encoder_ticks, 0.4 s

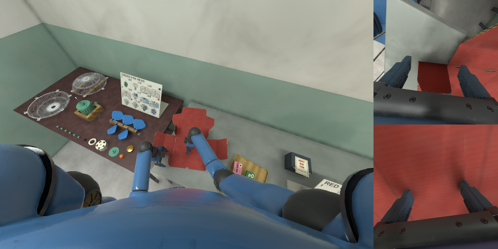R joints -27 15 66 9 -76 -61, 471 18 17, 1 17 -99, -100 7 0, 94. L joints 8 -13 103 20 -89 -102, 355 175 51, 5 -34 -94, 100 -6 7, 94. Torso joints 777. Base. Camera 95 4 911, 54 4 -84, 7 -100 0
1744,2219,2799,2147,1180,1351,94,2135,1896,3214,2277,1033,890,94,777,0,0,2048

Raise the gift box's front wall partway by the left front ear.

1746,2221,2771,2150,1207,1347,94,2137,1898,3208,2281,1035,883,94,776,0,0,2048
